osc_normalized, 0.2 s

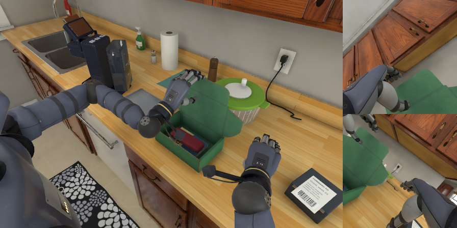R 604 -250 179, 54 19 -82, 77 26 57, 96, tips 15 -12 123, 21 106 124, 4 106 125, -13 107 122, -28 104 102. L 639 19 279, 96 7 -28, -28 -2 -96, 66, tips 15 -6 124, 21 -87 126, 4 -87 125, -12 -88 122, -27 -90 109. Base. Camera 175 -376 685, 49 57 -66, 75 -66 -1

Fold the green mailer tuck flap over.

[0.000, 0.000, 0.000, 0.000, 0.000, 0.000, -1.00, 0.000, 0.000, 0.000, 0.000, 0.000, 0.000, 0.000, 0.000, 0.000, 0.000, 0.000, 0.000, 0.000, 0.000, 0.000, 0.008, 0.004, 0.006, -0.002, -0.012, 0.003, -0.37, 0.000, 0.000, 0.000, 0.000, 0.000, 0.000, 0.000, 0.000, 0.000, 0.000, 0.000, 0.000, 0.000, 0.000, 0.000, 0.000, 0.000, 0.000]
